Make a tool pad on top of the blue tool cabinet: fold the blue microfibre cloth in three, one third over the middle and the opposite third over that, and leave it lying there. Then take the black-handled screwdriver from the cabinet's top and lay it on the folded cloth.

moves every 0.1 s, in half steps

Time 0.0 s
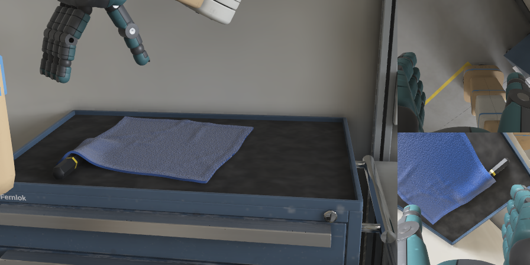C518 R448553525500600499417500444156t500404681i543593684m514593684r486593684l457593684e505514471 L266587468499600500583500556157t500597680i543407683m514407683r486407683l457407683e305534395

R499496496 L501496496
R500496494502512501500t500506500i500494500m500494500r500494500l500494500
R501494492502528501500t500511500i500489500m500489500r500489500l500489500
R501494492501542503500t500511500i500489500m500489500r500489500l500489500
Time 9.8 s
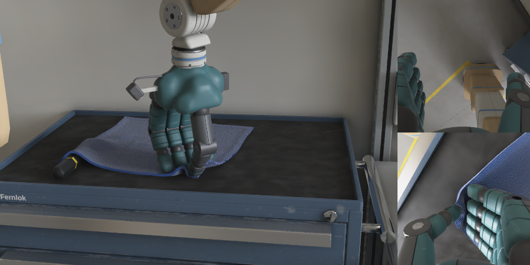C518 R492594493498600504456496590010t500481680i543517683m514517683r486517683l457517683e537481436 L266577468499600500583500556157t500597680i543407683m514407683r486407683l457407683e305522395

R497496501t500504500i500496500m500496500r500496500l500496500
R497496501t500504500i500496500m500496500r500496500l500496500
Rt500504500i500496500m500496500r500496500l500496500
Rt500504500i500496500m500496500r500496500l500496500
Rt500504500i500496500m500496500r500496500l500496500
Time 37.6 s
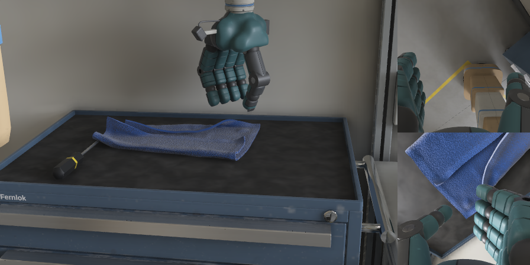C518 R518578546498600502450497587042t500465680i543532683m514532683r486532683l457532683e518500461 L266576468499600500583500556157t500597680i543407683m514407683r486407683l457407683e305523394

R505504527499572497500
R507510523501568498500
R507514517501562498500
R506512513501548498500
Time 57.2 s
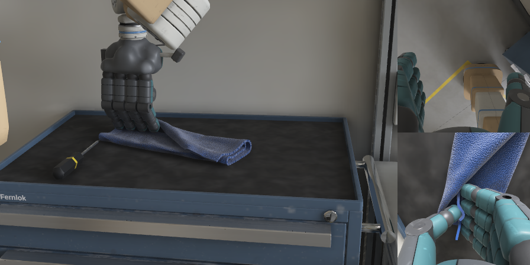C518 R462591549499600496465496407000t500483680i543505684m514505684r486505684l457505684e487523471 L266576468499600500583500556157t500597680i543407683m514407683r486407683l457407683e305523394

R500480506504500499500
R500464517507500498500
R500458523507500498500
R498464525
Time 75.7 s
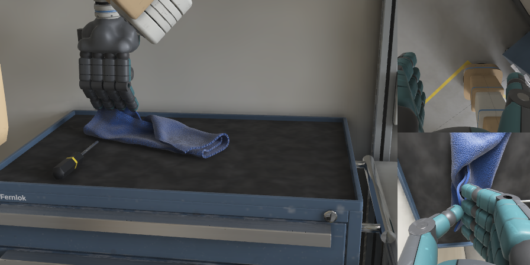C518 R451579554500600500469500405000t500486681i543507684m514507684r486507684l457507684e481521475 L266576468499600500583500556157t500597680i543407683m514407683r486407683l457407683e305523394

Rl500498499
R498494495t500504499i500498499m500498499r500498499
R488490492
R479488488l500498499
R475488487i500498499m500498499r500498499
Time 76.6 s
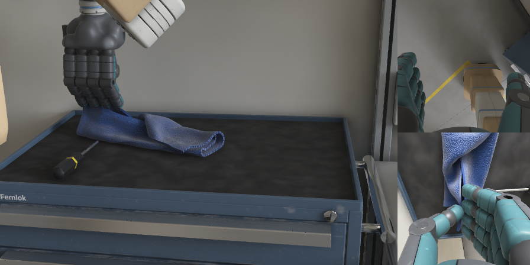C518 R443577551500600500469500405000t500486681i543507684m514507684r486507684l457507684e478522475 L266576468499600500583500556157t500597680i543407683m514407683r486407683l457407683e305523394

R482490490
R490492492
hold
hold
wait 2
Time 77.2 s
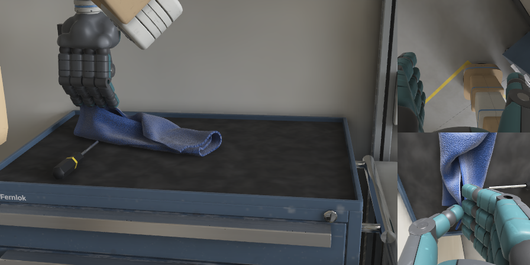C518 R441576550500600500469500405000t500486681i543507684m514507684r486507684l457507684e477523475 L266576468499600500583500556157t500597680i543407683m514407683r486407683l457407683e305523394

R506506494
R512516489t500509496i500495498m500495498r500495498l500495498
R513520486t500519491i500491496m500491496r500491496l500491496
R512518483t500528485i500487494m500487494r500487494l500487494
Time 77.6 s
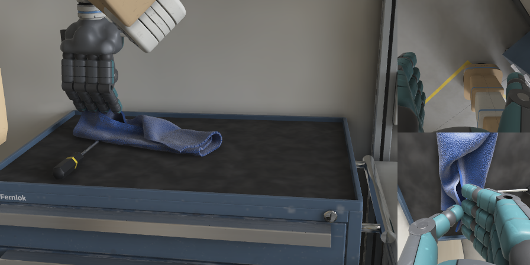C518 R443580549500600500469500405000t500487681i543507684m514507684r486507684l457507684e479524474 L266577468500600500583500556157t500597680i543407683m514407683r486407683l457407683e305523394

R510516478t500530483i500486494m500486494r500486494l500487494
R505510474i500487494m500487494r500487494l500487494
R503508473
R502506475
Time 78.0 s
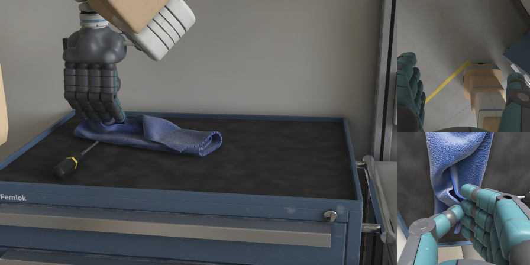C518 R444583545500600500469500405000t500487680i543506683m514506684r486506684l457506683e482527470 L266576468500600500583500556157t500597680i543407683m514407683r486407683l457407683e305523394

R501502484
hold
hold
hold
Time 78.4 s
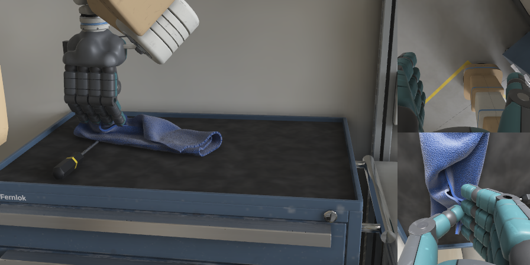C518 R444584543500600500469500405000t500488680i543506683m514506683r486506683l457506683e483528469 L266576468499600500583500556157t500597680i543407683m514407683r486407683l457407683e305523394

R499496496t500528484i500488494m500488494r500488494l500488494
R498498493t500515490i500499497m500499497r500499497l500499497
R499500491t500490498i500518500m500518501r500518501l500519500
R498500493t500479500i500527500m500525501r500525501l500526500
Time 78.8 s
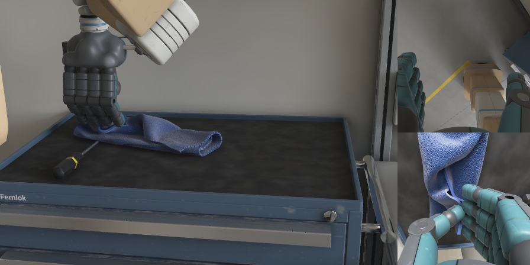C518 R444585543500600500469500405000t500488678i543510683m514510683r486510683l457510683e483528469 L266576468499600500583500556157t500597680i543407683m514407683r486407683l457407683e305523394

R500500494t500467502m500531501r500531501
R499500496t500473502i500518500m500519500r500519500l500518500
R499500496t500483501i500511500m500512500r500512500l500511500
R499500496m500506500r500506500l500506500
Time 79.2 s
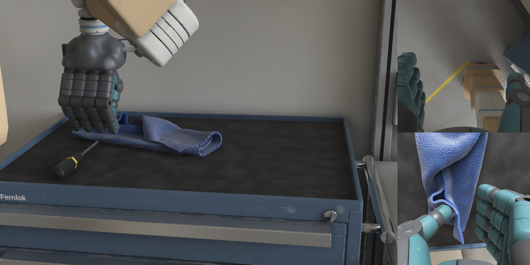C518 R444586542500600500469500405046t500463680i543535684m514535684r486535684l457535684e483529468 L266577468499600500583500556157t500597680i543407683m514407683r486407683l457407683e305523394

R500500494i500503500
R500500494
R499498491503500499500
R497496490
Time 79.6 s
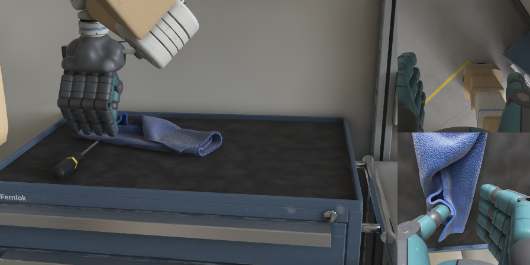C518 R444587542500600500469500405055t500458680i543539684m514539684r486539684l457539684e483529467 L266576468499600500583500556157t500597680i543407683m514407683r486407683l457407683e305523394

R498496489
R499496489
R499496491
R497494490
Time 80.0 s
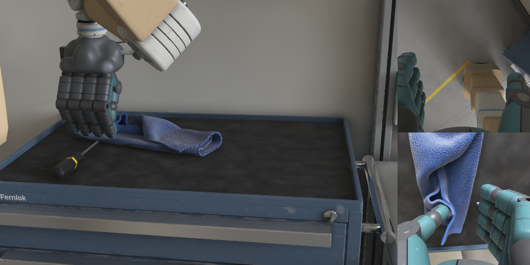C518 R443587540500600501469501405055t500458680i543539684m514539684r486539684l457539684e484530466 L266576468499600500583500556157t500597680i543407683m514407683r486407683l457407683e305523394

R497496490
R497496490
hold
hold
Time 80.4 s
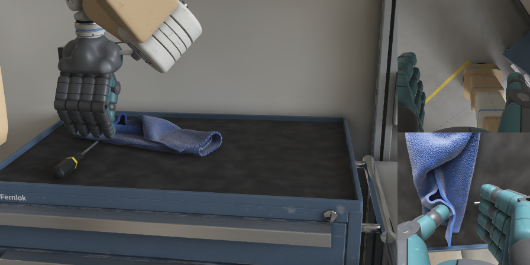C518 R443587539500600501469501405055t500458680i543539684m514539684r486539684l457539684e484531466 L266576468499600500583500556157t500597680i543407683m514407683r486407683l457407683e305523394

hold
hold
R494496498500518500500
R489496502497538501500
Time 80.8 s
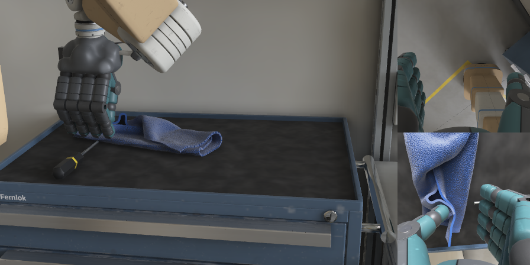C518 R442587539500600500464500407055t500458680i543539684m514539684r486539684l457539684e484531466 L266576468499600500583500556157t500597680i543407683m514407683r486407683l457407683e305523394

R485496507499550502500
R482496509500554500500
R482496511501560498500
R482494515501566498500
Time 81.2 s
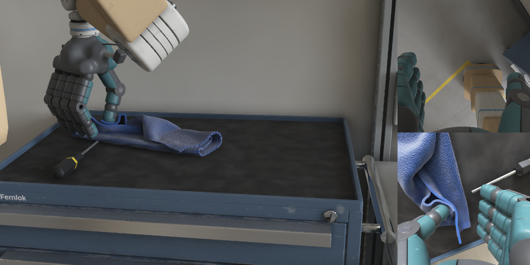C518 R439587542500600499429500430055t500458680i543539684m514539684r486539684l457539684e478530469 L266576468499600500583500556157t500597680i543407683m514407683r486407683l457407683e305523394

R485494518502572501500
R488496521502576501500
R492496525502578501500
R495496526500578500500
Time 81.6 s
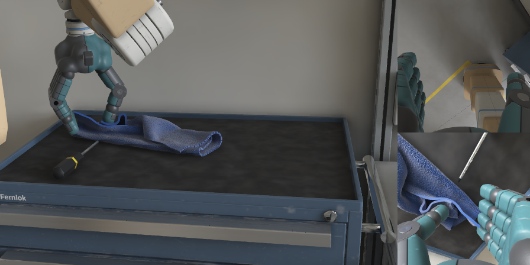C518 R436587548500600499402500480055t500458680i543539684m514539684r486539684l457539684e473528472 L266576468499600500583500556157t500597680i543407683m514407683r486407683l457407683e305523394

R499494527500580500500
R502494526503580499500
R507494523503578499500
R510496520502576501500
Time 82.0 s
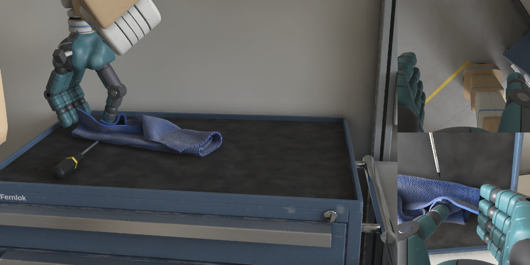C518 R436587554500600499408501540055t500458680i543539684m514539684r486539684l457539684e468525477 L266577468499600500583500556157t500597680i543407683m514407683r486407683l457407683e305523394

R514496520502572501500
R518496517503568499500
R516494514503564499500
R516494510502558501500
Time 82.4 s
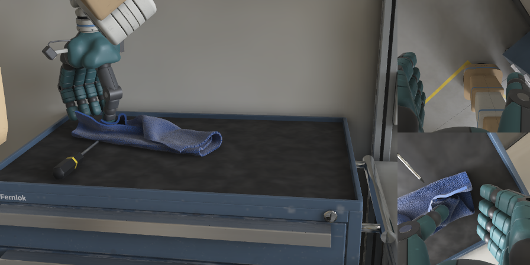C518 R439587559500600499437501577055t500458680i543539684m514539684r486539684l457539684e466521479 L266576468499600500583500556157t500597680i543407683m514407683r486407683l457407683e305523394

R515494505502550501500
R512494502500540500500
R506494500500522500500
hold
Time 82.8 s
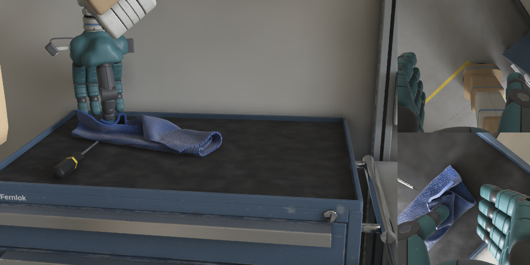C518 R442587561500600499468501595055t500458680i543539684m514539684r486539684l457539684e466519481 L266576468499600500583500556157t500597680i543407683m514407683r486407683l457407683e305523394

R500496494503500499500
hold
hold
hold
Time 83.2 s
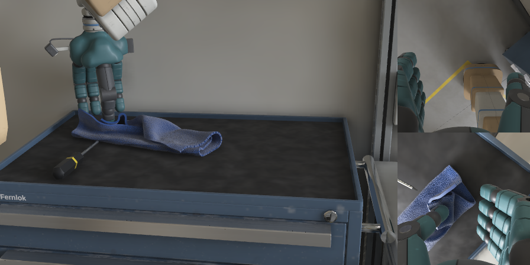C518 R442587561500600500468500595055t500458680i543539684m514539684r486539684l457539684e467520480 L266576468499600500583500556157t500597680i543407683m514407683r486407683l457407683e305523394

hold
hold
hold
R499492496t500504500i500496500m500496500r500496500l500496500
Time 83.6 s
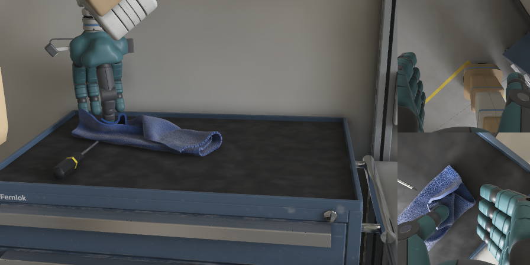C518 R442587561500600500468500595055t500458680i543539684m514539684r486539684l457539684e467520480 L266576468499600500583500556157t500597680i543407683m514407683r486407683l457407683e305523394

Rt500510500i500490500m500490500r500490500l500490500
R500492494t500504500i500498500m500498500r500498500l500498500
R500492494t500514497i500495499m500495499r500495499l500495499
R501490496t500503500i500496500m500496500r500496500l500496500
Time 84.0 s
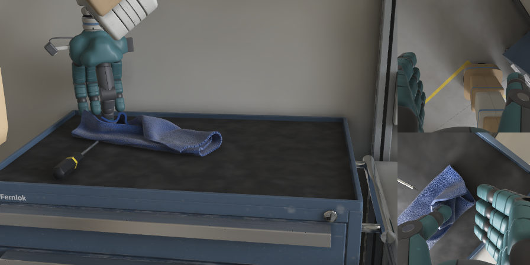C518 R442587561500600500468500595045t500463680i543534684m514534684r486534684l457534684e467520480 L266576468499600500583500556157t500597680i543407683m514407683r486407683l457407683e305523394

R501490496t500505499i500497499m500497499r500497499l500497499
Rt500514496i500493498m500493498r500493498l500493498
R500492494t500500501i500499500m500499500r500499500l500499500
Rt500509498i500496500m500496500r500496500l500496500
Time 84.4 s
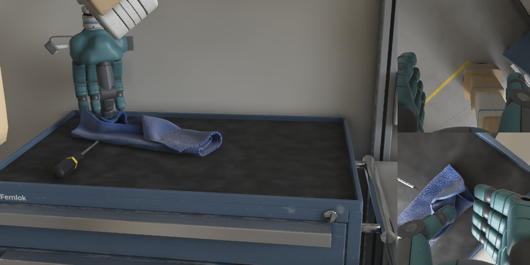C518 R442586561500600500468500595029t500473678i543528682m514528682r486528682l457528682e467519480 L266577468499600500583500556157t500597680i543407683m514407683r486407683l457407683e305523394

Rt500495502i500501501m500501501r500501501l500501501
Ri500500501m500500501r500500501l500500501
hold
R499492496
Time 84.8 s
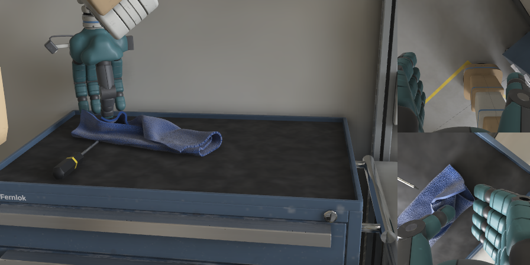C518 R442586561500600500468500595032t500470680i543528684m514528684r486528684l457528684e467519480 L266576468499600500583500556157t500597680i543407683m514407683r486407683l457407683e305523394

R501482496500504500500
R505470498500508500500
R512468496502512501500
R518474491502514501500
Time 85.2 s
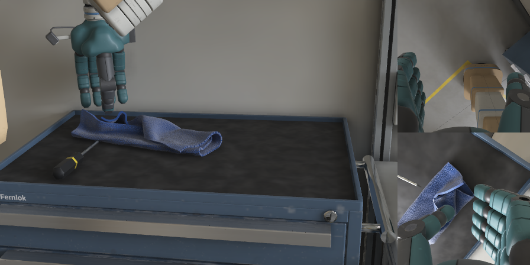C518 R444581561500600500474500597034t500469680i543528684m514528684r486528684l457528684e469518481 L266577468500600500583500556157t500597680i543407683m514407683r486407683l457407683e305523394

R523484483500518500500
R526490479500520500500
R528498480500520500500
R525500483499518502500
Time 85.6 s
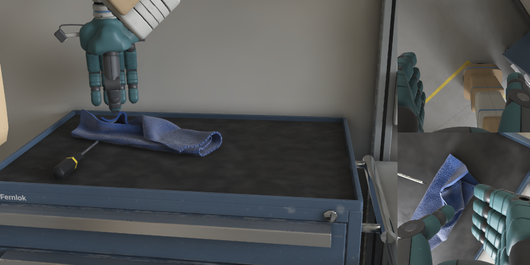C518 R450580558500600500489500599034t500469680i543528684m514528684r486528684l457528684e476519478 L266576468500600500583500556157t500597680i543407683m514407683r486407683l457407683e305523394

R517504487499512502500
R508510488500506500500
hold
R499498496
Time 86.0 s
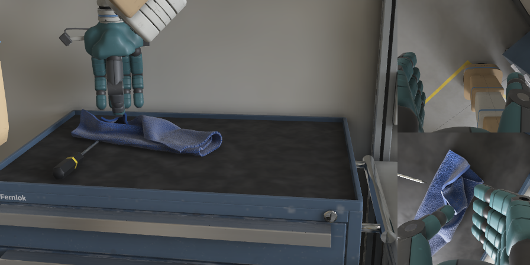C518 R451582557500600500493500600034t500469680i543528684m514528684r486528684l457528684e478520477 L266576468499600500583500556157t500597680i543407683m514407683r486407683l457407683e305523394

hold
hold
R501502496
R503508499
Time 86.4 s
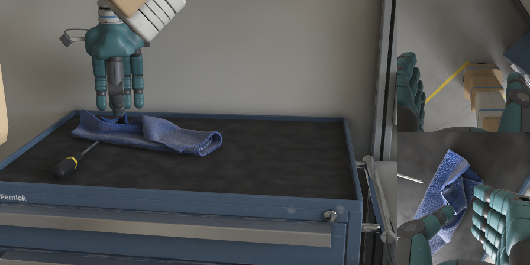C518 R452583557500600500493500600034t500469680i543528684m514528684r486528684l457528684e478520477 L266576468499600500583500556157t500597680i543407683m514407683r486407683l457407683e305523394

R501508503
R501504504
hold
R501496498
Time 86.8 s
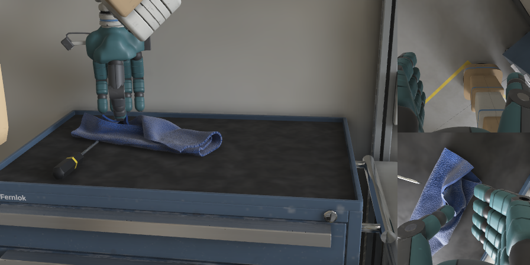C518 R452585559500600500493500600034t500469680i543528684m514528684r486528684l457528684e476520478 L266577468499600500583500556157t500597680i543407683m514407683r486407683l457407683e305523394

hold
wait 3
R500496494t500505500i500495500m500495500r500495500l500495500
R501494492
R499494489i500494500m500494500r500494500l500494500
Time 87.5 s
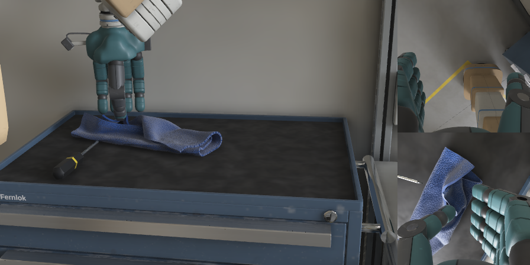C518 R452585558500600500493500600027t500472680i543524684m514524684r486524684l457524684e477520477 L266577468499600500583500556157t500597680i543407683m514407683r486407683l457407683e305523394

R499494489t500505500i500494500m500494500r500494500l500494500
R499494489t500504500i500495500m500495500r500495500l500495500
R501494492t500504500i500495500m500495500r500495500l500495500
R501496492t500504500i500495500m500495500r500495500l500495500
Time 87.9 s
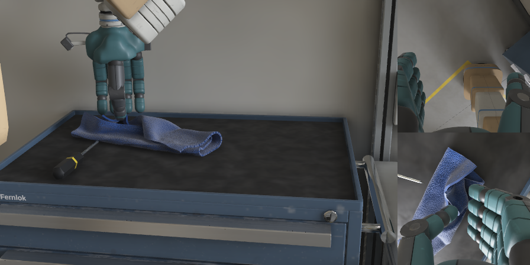C518 R452585557500600500493500600018t500475680i543519684m514519684r486519684l457519684e478521476 L266576468499600500583500556157t500597680i543407683m514407683r486407683l457407683e305523394

R501496492t500504500i500495500m500495500r500495500l500495500
R499494489t500504500i500495500m500495500r500495500l500495500
R499494489t500504500i500495500m500495500r500495500l500495500
R501496490t500504500i500495500m500495500r500495500l500495500
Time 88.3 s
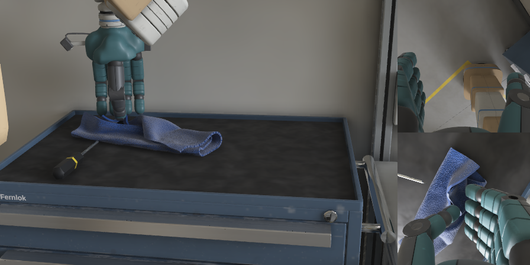C518 R452585556500600500493500600008t500479680i543513684m514513684r486513684l457513684e479521476 L266576468499600500583500556157t500597680i543407683m514407683r486407683l457407683e305523394

R501494492t500504500i500495500m500495500r500495500l500495500
Rt500504500i500495500m500495500r500495500l500495500
Rt500504500i500495500m500495500r500495500l500495500
Rt500504500i500495500m500495500r500495500l500495500
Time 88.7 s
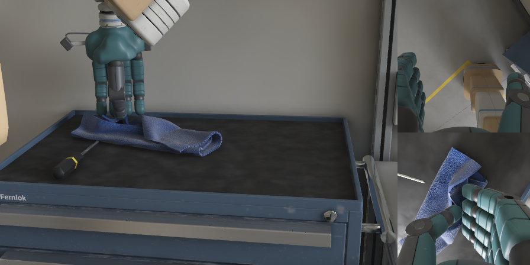C518 R452584555500600500493500600000t500484680i543507684m514507684r486507684l457507684e480521475 L266576468499600500583500556157t500597680i543407683m514407683r486407683l457407683e305523394

R499496496t500504501i500496500m500496500r500496500l500496500
Rt500504501
Rt500505500
Rt500506500
R499494496500502500500t500507499
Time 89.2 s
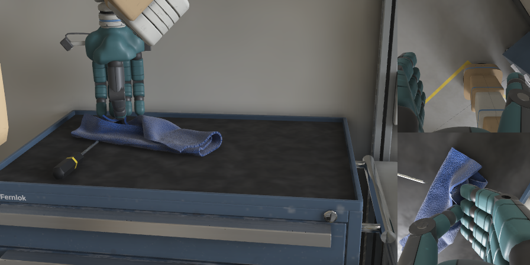C518 R452584555500600500493500600000t500487681i543505684m514505684r486505684l457505684e479522475 L266576468499600500583500556157t500597680i543407683m514407683r486407683l457407683e305523394

R500490500t500503499i500498499m500498499r500498499l500498499
R501484503500504500500t500513494i500494497m500494497r500494497l500494497
R502480505501506498500t500523488i500489495m500489495r500489495l500489495
R501480504t500530482i500486493m500486493r500486493l500486493
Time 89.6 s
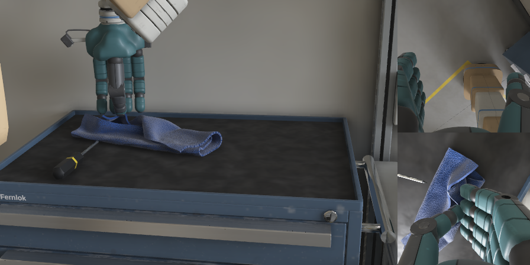C518 R452582557500600500496500600000t500489681i543504684m514504684r486504684l457504684e479520477 L266576468499600500583500556157t500597680i543407683m514407683r486407683l457407683e305523394

R501482504502504501500
R501484504502506501500
R501488503
R501492498t500527484
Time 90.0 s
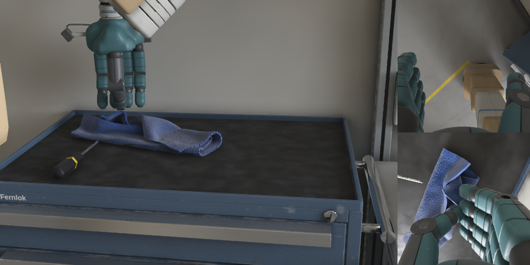C518 R452580558500600500499500600000t500490680i543503683m514503683r486503683l457503683e478519478 L266576468499600500583500556157t500597680i543407683m514407683r486407683l457407683e305523394

hold
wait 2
Rt500499500i500504500m500505500r500505500l500504500
Rt500498500
Rm500505500r500505500
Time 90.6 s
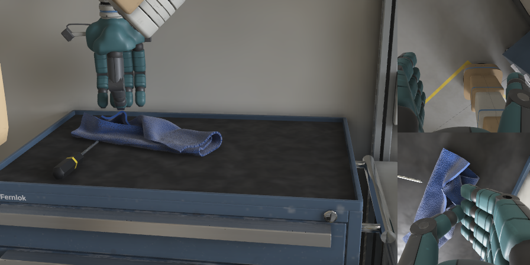C518 R452580558500600500499500600000t500489680i543505683m514505683r486505683l457505683e478519478 L266576468499600500583500556157t500597680i543407683m514407683r486407683l457407683e305523394

Rt500506497i500498499m500499499r500499499l500498499
Rm500499499r500499499
R499494496t500502500i500499500m500500499r500500499l500499500
R498486499500506500500t500501500m500501500r500501500
R499478504500514500500
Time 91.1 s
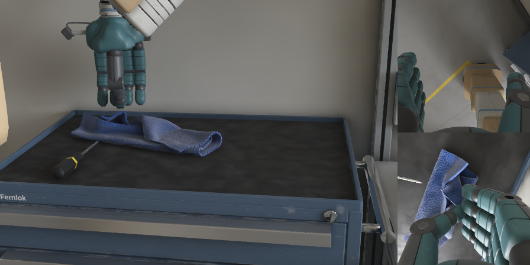C518 R452579559500600500502500600000t500489680i543507683m514507683r486507683l457507683e478518478 L266576468499600500583500556157t500597680i543407683m514407683r486407683l457407683e305523394

R498474506500520500500
R498472506500522500500
R496470505500522500500m500499500r500499500
R497472503502520501500
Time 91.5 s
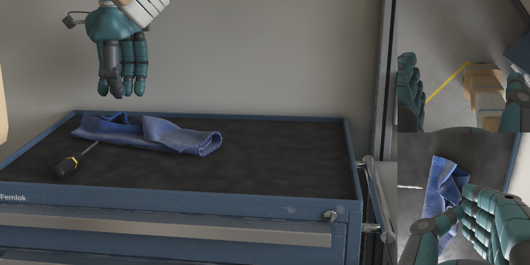C518 R452574561500600500518500598000t500489680i543507683m514507683r486507683l457507683e476515481 L266576468499600500583500556157t500597680i543407683m514407683r486407683l457407683e305523394

R497474503502518501500
R499478504500516500500
R500484500500510500500
hold
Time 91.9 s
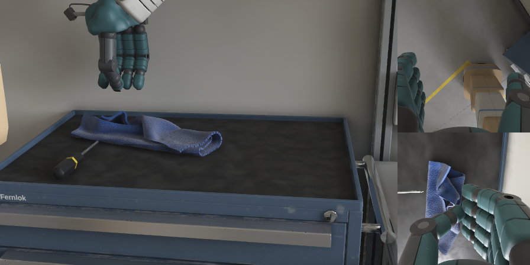C518 R452570562500600500527500596000t500489680i543507684m514507684r486507684l457507684e475513482 L266577468499600500583500556157t500597680i543407683m514407683r486407683l457407683e305523394

hold
R499496496t500502500
hold
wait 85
R500498494500492500500t500500499i500501500m500501500r500501500l500501500
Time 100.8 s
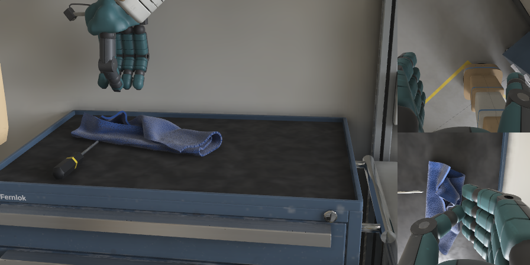C518 R451571563500600500527500596000t500490680i543507684m514507684r486507684l457507684e475513482 L266576468499600500583500556157t500597680i543407683m514407683r486407683l457407683e305523394

R503502492500482500500t500494500i500507500m500507500r500507500l500507500
R503506491500474500500t500485500i500515500m500508499r500508499l500515500
R503506491500472500500t500482501i500515500m500515500r500515500l500515500
R504506489500470500500t500485500i500513500m500513500r500513500l500513500
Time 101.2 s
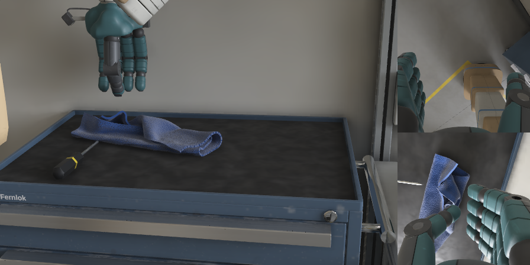C518 R452573562500600500507500600016t500478681i543520684m514520684r486520684l457520684e476514481 L266576468499600500583500556157t500597680i543407683m514407683r486407683l457407683e305523394

R504508489500466500500i500509500m500509500r500509500l500509500
R504508489502466501500
R503508491502466501500
R503508491500466500500
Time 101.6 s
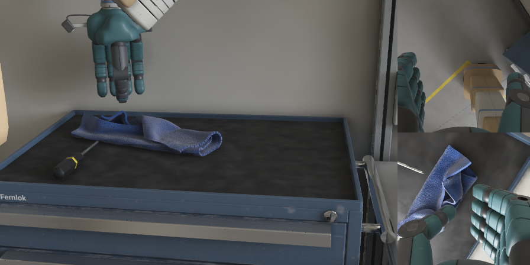C518 R453575560500600500484500599029t500472680i543526684m514526684r486526684l457526684e478516480 L266576468500600500583500556157t500597680i543407683m514407683r486407683l457407683e305523394

R504510489500468500500
R503510491500470500500
R503510491500470500500
R503512491500476500500
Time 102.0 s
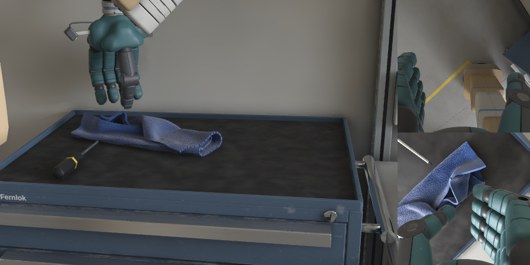C518 R454579559500600500458500591029t500471680i543526684m514526684r486526684l457526684e478517479 L266576468499600500583500556157t500597680i543407683m514407683r486407683l457407683e305523394

R503516492501486498500
R500518494501492498500
R500518494500496500500
R500518494502498501500
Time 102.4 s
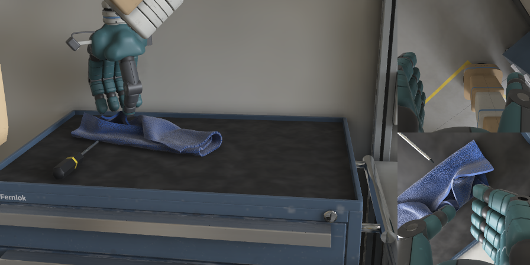C518 R454584559500600500453500588029t500471680i543526684m514526684r486526684l457526684e477519478 L266576468499600500583500556157t500597680i543407683m514407683r486407683l457407683e305523394

R500518494502498501500
R500510494500498500500
hold
hold
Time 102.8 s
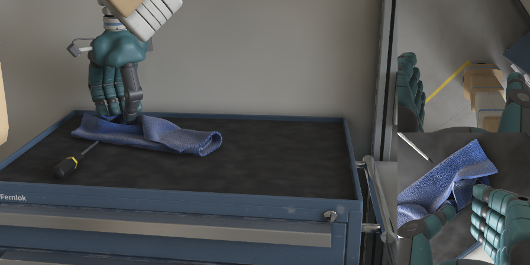C518 R454587559500600500451500587029t500471680i543526684m514526684r486526684l457526684e477520477 L266576468499600500583500556157t500597680i543407683m514407683r486407683l457407683e305523394

hold
R499494491t500502500i500497500m500497500r500497500l500497500
R497494490t500505500i500495500m500495500r500495500l500495500
R497494490i500495500m500495500r500495500l500495500
